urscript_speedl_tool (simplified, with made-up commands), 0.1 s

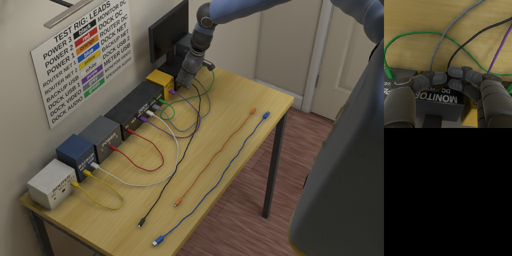R -14 1328 1653, -21 96 18, -50 4 -86, 2, tips 0 -14 158, 15 9 160, -15 12 162. Base. Camera 1370, 0 69 72, 100 0 0

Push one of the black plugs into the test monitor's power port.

speedl(in_tool([-0.013, -0.005, 0.002, 0.00, 0.00, 0.00]), a=5)
rq_move(255)
set_thumb([0.000, 0.000, 0.000])
set_index([0.000, 0.000, 0.000])
set_middle([0.000, 0.000, 0.000])
set_base([-0.002, 0.000, -0.01])
